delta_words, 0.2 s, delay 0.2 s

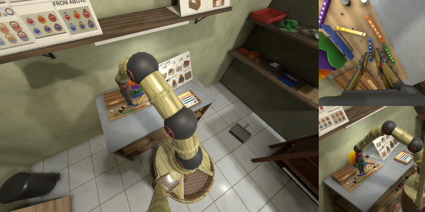R -256 796 546, 0 100 0, -7 0 -100, 21. Base. Camera 868, 0 85 53, 100 0 0

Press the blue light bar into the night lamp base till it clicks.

R right 3 down 32 away 8 ccw 1 B500500500
